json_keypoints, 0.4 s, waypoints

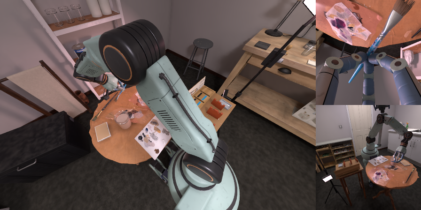R 539 -17 167, 10 -51 -85, 99 12 4, 2, tips 0 -12 147, 7 5 146, -6 4 146. Base. Head -45 55. Camera 31 159 665, 40 -40 -82, -71 -71 0
{"arm": {"points": [527.7, 45.1, 269.1, 528.4, -17.9, 166.4, 550.4, -15.2, 167.3], "thumb": [0.0, -12.1, 147.0], "index": [6.6, 4.8, 146.2], "middle": [-5.6, 4.3, 146.5]}, "base": [0.0, 0.0, 0.000], "head": [-0.785, 0.961]}

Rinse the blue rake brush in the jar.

{"arm": {"points": [444.9, 125.6, 305.4, 461.7, 32.4, 231.0, 480.9, 37.9, 231.2], "thumb": [0.0, -5.7, 144.2], "index": [0.4, 0.6, 142.3], "middle": [0.8, 0.0, 142.5]}, "base": [0.1, 0.0, 0.000], "head": [-0.783, 0.961]}
